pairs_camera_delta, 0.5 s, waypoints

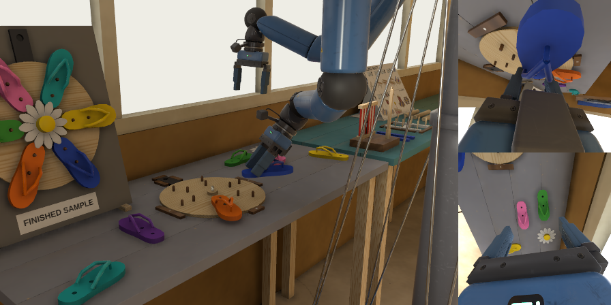R 71 -215 1505, -7 97 25, -84 -19 51, 94. L 70 44 1262, -60 79 8, 24 28 -93, 47. Base. Camera 461, -1 -96 -27

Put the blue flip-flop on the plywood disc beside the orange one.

R: position x=+0 y=+0 z=+0 | L: position x=-39 y=+28 z=-17 rotation rx=-1.3 ry=+24.2 rz=+8.0 grip=-4 | base forward=-1 left=+1 turn_left=+0.0
